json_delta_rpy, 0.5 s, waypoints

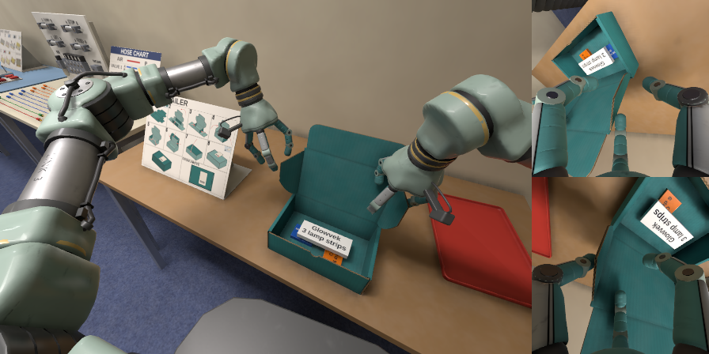R 512 -104 1008, 33 6 -94, 5 100 8, 66, tips 0 -41 147, 36 21 147, -35 20 147. L 544 170 1022, -6 -39 -92, 17 90 -40, 66, tips 0 41 147, 35 -21 147, -36 -20 147. Base. Head 20 40. Camera 106 30 1349, 71 26 -65, 35 -94 0

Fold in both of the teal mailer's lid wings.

{"right": {"position": {"x": 1.4, "y": 7.2, "z": -0.4}, "rotation": {"roll": 1.9, "pitch": -0.8, "yaw": -4.0}, "grip": 0.47, "thumb": {"thumb_x": 0.0, "thumb_y": 0.4, "thumb_z": -0.4}, "index": {"index_x": -0.5, "index_y": -0.5, "index_z": 0.3}, "middle": {"middle_x": -1.9, "middle_y": 0.0, "middle_z": 0.0}}, "left": {"position": {"x": -25.8, "y": -24.3, "z": -48.2}, "rotation": {"roll": -0.3, "pitch": 0.8, "yaw": 0.7}, "grip": 0.47, "thumb": {"thumb_x": 0.0, "thumb_y": 0.2, "thumb_z": 0.0}, "index": {"index_x": 0.5, "index_y": -0.2, "index_z": -0.2}, "middle": {"middle_x": -0.3, "middle_y": -0.2, "middle_z": 0.0}}, "base": {"forward": 0.0, "left": 0.1, "turn_left": 0.0}}
